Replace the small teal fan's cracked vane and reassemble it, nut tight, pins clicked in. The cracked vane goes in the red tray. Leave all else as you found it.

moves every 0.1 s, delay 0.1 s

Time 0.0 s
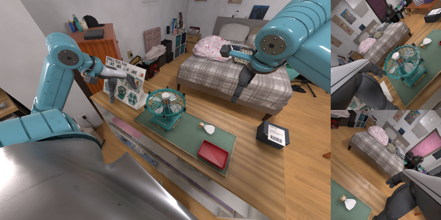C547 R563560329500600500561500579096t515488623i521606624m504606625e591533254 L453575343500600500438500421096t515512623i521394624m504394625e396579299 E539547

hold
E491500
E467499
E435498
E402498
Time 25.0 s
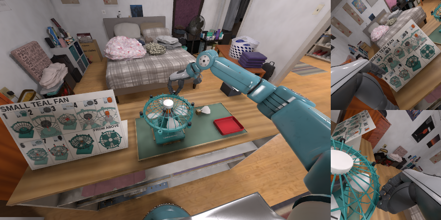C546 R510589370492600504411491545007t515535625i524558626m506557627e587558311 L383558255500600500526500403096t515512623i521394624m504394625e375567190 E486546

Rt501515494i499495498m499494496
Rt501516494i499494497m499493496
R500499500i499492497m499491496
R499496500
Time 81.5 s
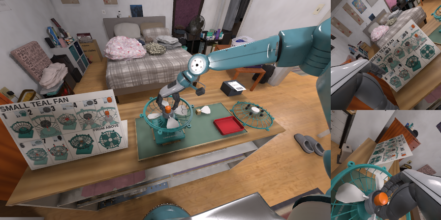C546 R502590341500600500401500513033t515523624i524570625m506571625e585517311 L383558255500600500526500403096t515512623i521394624m504394625e375567190 E486546

R500500500500521500500
R501500500500519500500e480471491
R501500500500518500500e487481493
R500500500500518500500e492490496
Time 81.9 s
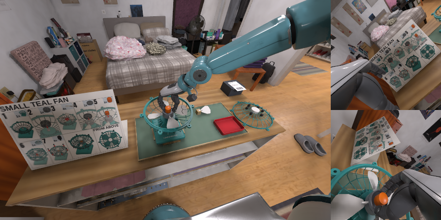C546 R502590341500600500410500544033t515523624i524570625m506571625e578502306 L383558255500600500526500403096t515512623i521394624m504394625e375567190 E486546

R500501500500520500500e496497499
R499500500500526500500e505509504
R499500500500532500500e510521510
R500499501501537500500e506526513
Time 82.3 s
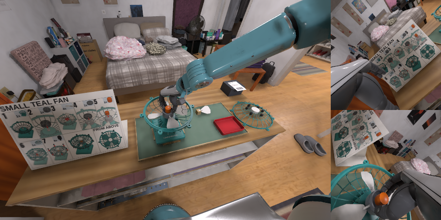C546 R502590340501600499429501570033t515523624i524570625m506571625e577500305 L383558254500600500526500403096t515512623i521394624m504394625e375567190 E486546

R500499501501544500500e491524515
R499500500501552500500
R499500500501556500500
R499500500500557500500e447498506
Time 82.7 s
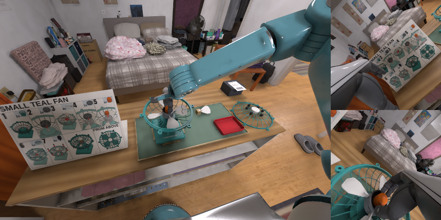C546 R502589340500600500489500599033t515523624i524570625m506571625e573509311 L383558254500600500526500403096t515512623i521394624m504394625e375567190 E486546

R499500500500557499500
R499500499500558499500e447504501
R499501499500558499500e452507499
R499500499500557499500
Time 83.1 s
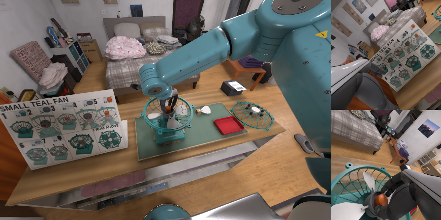C546 R501589341499600500566500575033t515523624i524570625m506571625e552510313 L383558254500600500526500403096t515512623i521394624m504394625e375567190 E486546

R499500500500557500500
R500500500500556500500e474520501
R500500500500547500500
R499500500500536500500
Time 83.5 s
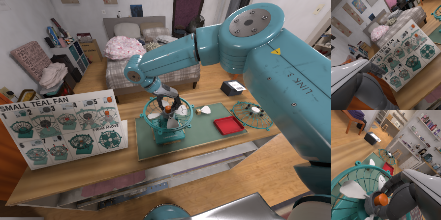C546 R501589341500600500600500503033t515523624i524570625m506571625e538517313 L383558254500600500526500403096t515512623i521394624m504394625e375567190 E486546

R500501500500521500500
hold
R500500500500501500500
hold
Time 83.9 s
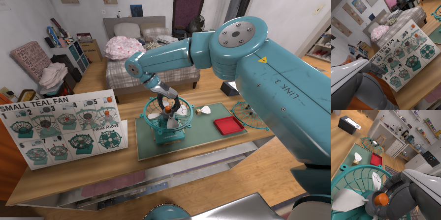C546 R501590341500600500597500477033t515523624i524570625m506571625e535521313 L383558254500600500526500403096t515512623i521394624m504394625e375567190 E486546

hold
R499500501500497500500t500504500i500495500m501495500
R499499500500493500500t500510500i500490500m501489500
R500499500500483500500t500511500i500488500m500488500
R500500500500471500500t500511501i500499500m500500499e508485499
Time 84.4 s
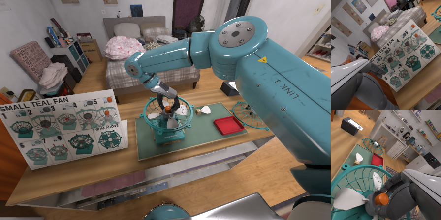C546 R501589341500600500598500482026t515526624i524567626m507567626e535521313 L383558254500600500526500403096t515512623i521394624m504394625e375567190 E486546

R499500500500458500500t500505498i499497498m499497497
R500501500500448500500t501512495i498494497m500493496
R501501500500444500500t501516493i498489497m500488496
R501500500500443500500t501517494m500490496e539491503
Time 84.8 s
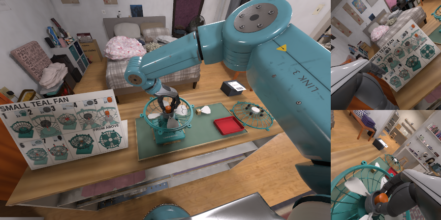C546 R501589341500600500593500537021t516529625i524565625m506566625e541514313 L383558254500600500526500403096t515512623i521394624m504394625e375567190 E486546

R500499500499443500500t501519494m499490497
R501500500499444500500
R501500500500444501500i499491497m500491497e550495496
R501500500500443501500
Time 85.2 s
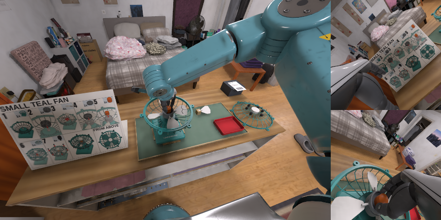C546 R501590340500600500535500594020t516529624i524563625m506564625e559511313 L383558255500600500526500403096t515512623i521394624m504394625e375567190 E486546

R501500500499443500500e552505492
R501500500499445500500
R501500500499452501500e536504490
R502500500499459501500
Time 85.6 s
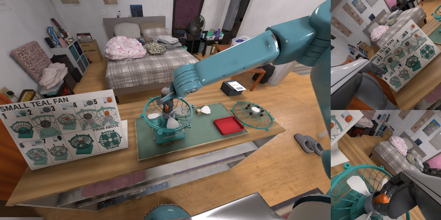C546 R501589340501600500455500589020t516529624i524563625m507564625e580512311 L383558254500600500526500403096t515512623i521394624m504394625e375567190 E486546

R501500501499463500500
R501500501499466500500t499518494
R501500501499468501500e513524503
R500500501500468500500e512538507 Le500501500
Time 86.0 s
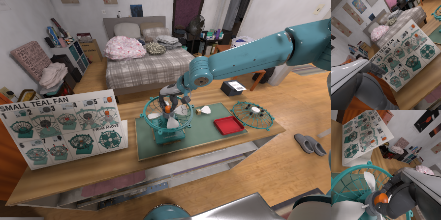C546 R502589340501600500414501551020t516529624i524564625m507564625e587513308 L383558254500600500526500403096t515512623i521394624m504394625e375567190 E486546

R500500501500466500500e506545509
R500500501500460500500e498549510
R500499502499454500500e484544512
R500499502499448500500
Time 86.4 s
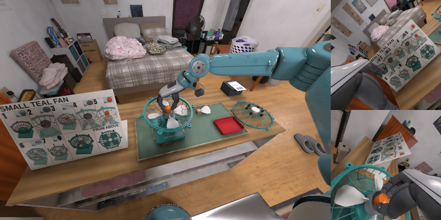C546 R502589340500600500400500503020t516529624i524563625m507564625e589531312 L383558254500600500526500403096t515512623i521394624m504394625e375567190 E486546

R500499501500445500500
R500499501500443501500
R499499502500442500500e440500511
R499499502500442499500e434492507
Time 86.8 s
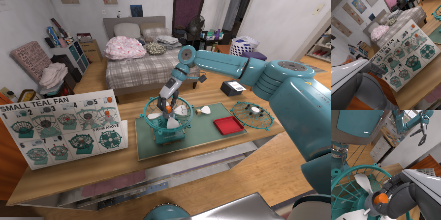C546 R502590341499600500427499432020t516529624i524564625m507565625e573541318 L383558255500600500526500403096t515512623i521394624m504394625e375567190 E486546

R499499501501443499500
R499499501501444499500
R498499501501445499500e447487493
R498499501501452499500e460477491
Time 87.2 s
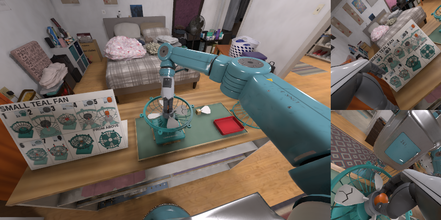C546 R502589341498600499500499400020t516529624i524564625m507565625e549540319 L383558254500600500526500403096t515512623i521394624m504394625e375567190 E486546

R498499500501462499500e473478492
R499499500501477499500
R499499501501490499500
hold
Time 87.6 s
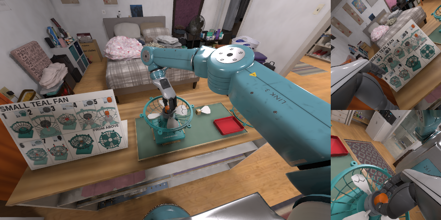C546 R501589341499600498552499415020t516529624i524564625m507565625e537533316 L383558254500600500526500403096t515512623i521394624m504394625e375567190 E486546

hold
hold
R499499500502503499500t499511497i499494498m500494498
R499499500502507499500t500502500i500499500m500499500
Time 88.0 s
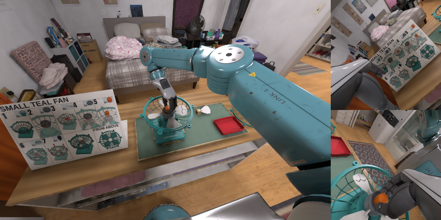C546 R501589341499600499554499416020t516529624i524564625m507565625e537533316 L383558254500600500526500403096t515512623i521394624m504394625e375567190 E486546

R499499501501517499500t500499500i500501500m500501500
R499499501501529499500t500499500i500502500m500501500
R500499501501543499500t500498500i500502500m500502500e527498505
R500500501500552500500t500497500i499502500m500502500
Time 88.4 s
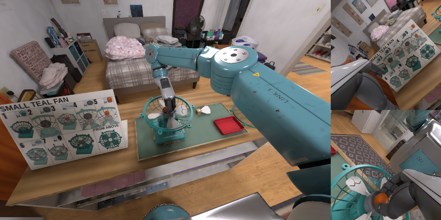C546 R501589341500600500525500403024t516527624i525567626m507567626e540533317 L383558254500600500526500403096t515512623i521394624m504394625e375567190 E486546

R501500501500556500500t500496500i499503500m500504500e552494505
R501500500500557500500t500498500i499503500
R501499499500558500500e561488496
R501499499500558500500
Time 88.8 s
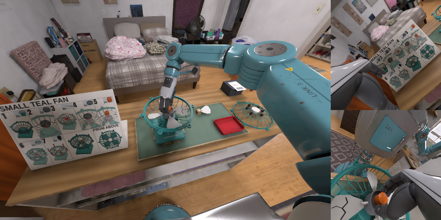C546 R501589341500600501448501415031t516524624i524570626m507571626e560531319 L383558254500600500526500403096t515512623i521394624m504394625e375567190 E486546

R502500499500558500500t500499500m500500499e551482487
R501501500500557500500
R501500500500553501500e528468482
R500500499500548501500
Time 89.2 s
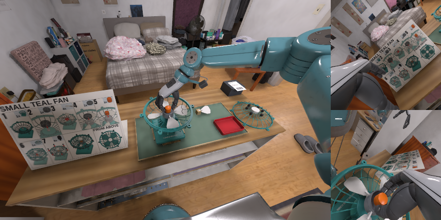C546 R502589341501600500402501481032t515524624i524570626m507571625e581524314 L383558254500600500526500403096t515512623i521394624m504394625e375567190 E486546

R500500499500540500500
R500500499500529500500
R501500500501521500500
R502500500501519500500e482473490
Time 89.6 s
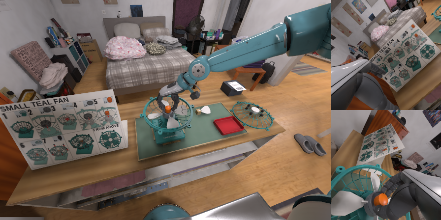C546 R502589341500600500405500532032t515523624i524570626m507571625e581507308 L383558255500600500526500403096t515512623i521394624m504394625e375567190 E486546

R501500500500518500500e490485494
R500500500499518500500e494493497
R500500500500520500500e497497499
R499501499500526499500e505508504
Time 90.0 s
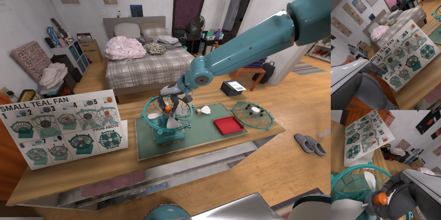C546 R502589340500600499417501556032t515523624i524570626m507571625e576499305 L383558254500600500526500403096t515512623i521394624m504394625e375567190 E486546

R499499500500531500500e508521510
R500499502501534501500e505524512
R500499502501542500500e493522514
R499500500500551500500
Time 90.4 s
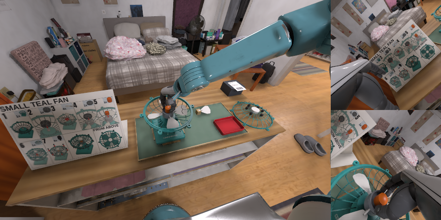C546 R502589340500600500450500587032t515523624i524570626m507571625e578505308 L383558254500600500526500403096t515512623i521394624m504394625e375567190 E486546

R499500499500556500500
R499500500501557499500
R499500499500557499500e446501504
R499501499500557499500e447501500
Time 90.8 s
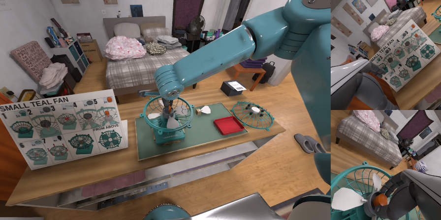C546 R501589341499600500528500596032t515523624i524570626m507571625e563508312 L383558254500600500526500403096t515512623i521394624m504394625e375567190 E486546

R499500500500557499500
R499500500500558499500e460514500
R499500500500557500500
R499500500500556500500e472520501
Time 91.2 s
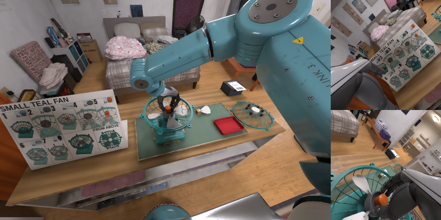C546 R501589341500600500590500543032t515523624i524570626m507571625e544512312 L383558254500600500526500403096t515512623i521394624m504394625e375567190 E486546

R500501500500548500500
R500501500500538499500
R500500500500523499500
hold
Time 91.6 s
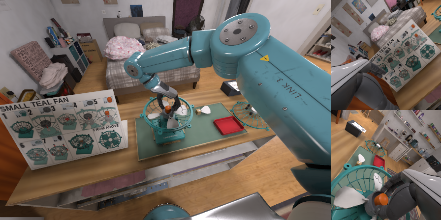C546 R501589341500600500598500480032t515523624i524570626m507571625e535520313 L383558255500600500526500403096t515512623i521394624m504394625e375567190 E486546

hold
hold
hold
R500501500500497500500t500504500i500495500m500496500
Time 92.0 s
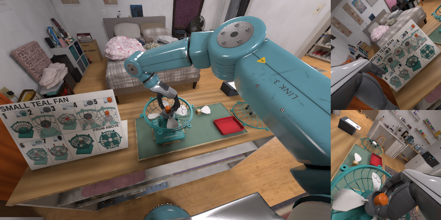C546 R501589341500600500597500477032t515523624i524570626m507571625e535521313 L383558255500600500526500403096t515512623i521394624m504394625e375567190 E486546

R501501500500493500500t500509500i500489500m500490500
R501501500500483501500t500511500i500487499m500488500
R500500500500471501500t500510500i500496499m500493500e509485499
R499501500500458500500t500506498i499497498m499499498
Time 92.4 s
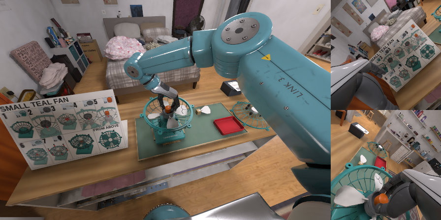C546 R501589341500600500600500495021t515527625i525563626m507564626e536520313 L383558255500600500526500403096t515512623i521394624m504394625e375567190 E486546

R499501500500449500500t501514495i498494497m499495496
R500501499499444500500t501519493i498490497m499492495e532487502
R501500500500443500500t501518494
R501500500500443500500t501518494i498489497m500490497
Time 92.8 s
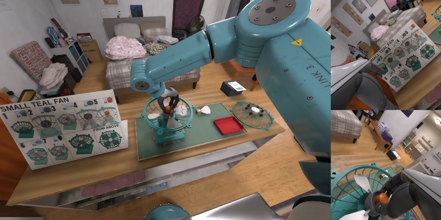C546 R501590341500600500576500564020t516529624i524564625m506565625e545513313 L383558255500600500526500403096t515512623i521394624m504394625e375567190 E486546

R501500500500444500500t501519494m500491497
R502500500499444500500e551497497
R502500500499444501500e553498493
R502500500499443501500
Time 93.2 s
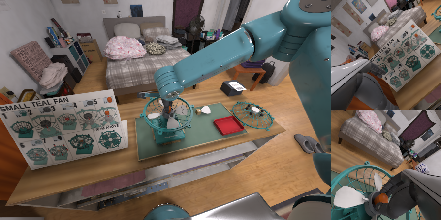C546 R501589340500600500504500600020t516529624i524564625m506565625e564510313 L383558254500600500526500403096t515512623i521394624m504394625e375567190 E486546

R502500501500445500500
R502500501500452500500e536505491
R502501501499460500500
R502501501499464500500
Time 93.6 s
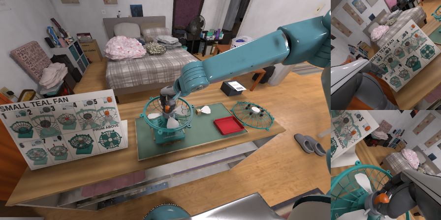C546 R501589340501600500435500576020t516529624i524564625m506565625e582512309 L383558254500600500526500403096t515512623i521394624m504394625e375567190 E486546

R502501501499467501500
R501500502499468501500e512522503
R501500502499469500500e513537507
R501500502499467500500e507545509
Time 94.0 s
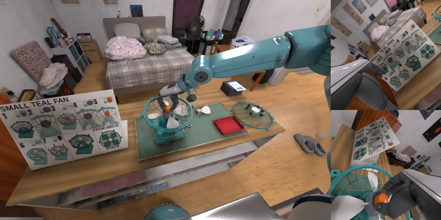C546 R502589340500600500407500536020t516529624i524564625m506565625e588516309 L383558255500600500526500403096t515512623i521394624m504394625e375567190 E486546

R500500502499461500500e499548510
R501500502499455501500e485546513
R501500502499450501500t499519494
R500500502499446500500
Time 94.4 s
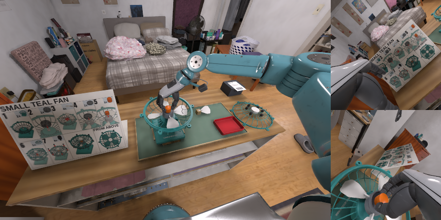C546 R502589341500600500402500478020t516529624i524564626m506565625e587535313 L383558255500600500526500403096t515512623i521394624m504394625e375567190 E486546

R500500501500443500500
R499500501500442500500e440502512
R499500502500443500500e436494508
R499500501500443499500
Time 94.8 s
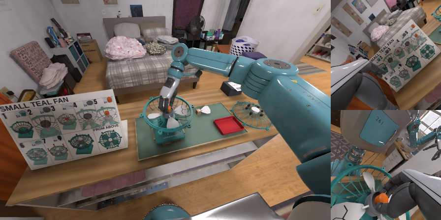C546 R502589341499600500450500413020t516529624i524564626m506565625e568540319 L383558254500600500526500403096t515512623i521394624m504394625e375567190 E486546

R499499501500443499500
R498500501500443499500e445488493
R498499500500451499500e458479492
R498499500501461499500e472480493
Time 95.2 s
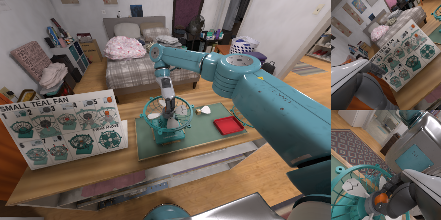C546 R502589341499600500529500404020t516530624i524564626m506565625e544537318 L383558254500600500526500403096t515512623i521394624m504394625e375567190 E486546

R499499500500477499500
R499499500500491499500
hold
hold
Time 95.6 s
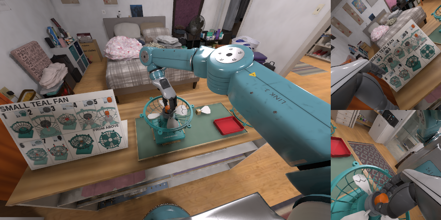C546 R502589341500600499554499416020t515529624i524564626m506565625e537533316 L383558254500600500526500403096t515512623i521394624m504394625e375567190 E486546

R499499500501503500500t500511497i499493498m500494498
R499499500501507500500t500502500i500499500m500499500
R499499500500517500500t500499500i500501500m500501500
R499500500500529500500t500499500i500502500m500501500e513500503
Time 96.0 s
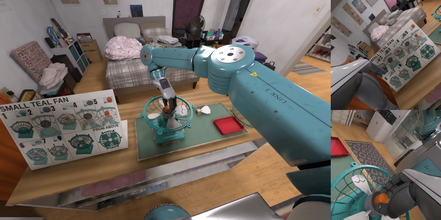C546 R501589341500600500548500412022t515528624i524565626m507566626e537533316 L383558254500600500526500403096t515512623i521394624m504394625e375567190 E486546

R500500500500542500500t500498500i499502500m500502500
R501500500500552500500t500498500i499502500m500502500e542497507
R501500501500557500500t500496500i499505500m500504500
R502500500500558500500m500502500e558492502
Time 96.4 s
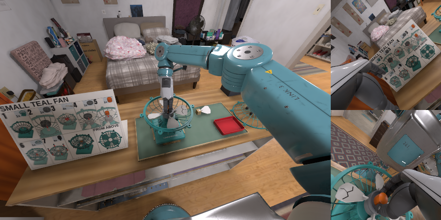C546 R502589341500600501486501401027t515526624i524568626m507568626e548532318 L383558254500600500526500403096t515512623i521394624m504394625e375567190 E486546

R501500500500557501500i500502500
R501499499500557501500e560487490
R501500499500558501500
R501500499500557501500e544476483
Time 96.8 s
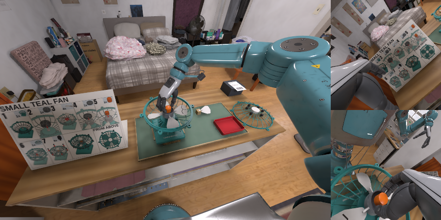C546 R502589341501600501418501443032t515524624i523571626m507570626e572528317 L383558254500600500526500403096t515512623i521394624m504394625e375567190 E486546

R501500499500553501500
R500499499500548501500e511459483
R500500499500540501500
R500500500500529501500
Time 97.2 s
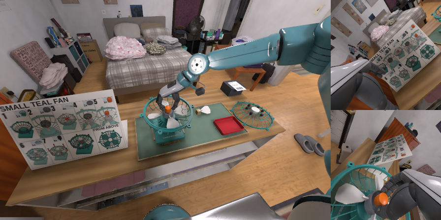C546 R502589341501600500401500514032t515524624i524571626m507570626e584516310 L383558254500600500526500403096t515512623i521394624m504394625e375567190 E486546

R500500500500522500500
R501500500500519499500e481473491
R501499500500518499500e490485494
R500500500500518500500e495492497
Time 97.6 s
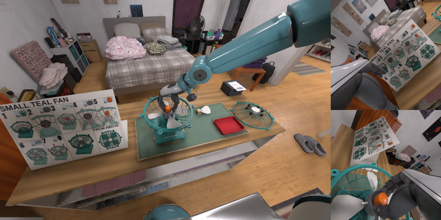C546 R502589340501600500410501544032t515524624i524571626m507570626e577500305 L383558254500600500526500403096t515512623i521394624m504394625e375567190 E486546

R500501500500521500500e498497499
R499500499500527500500e506511505
R499500500500533500500e510521510
R499499502501537501500e504525513
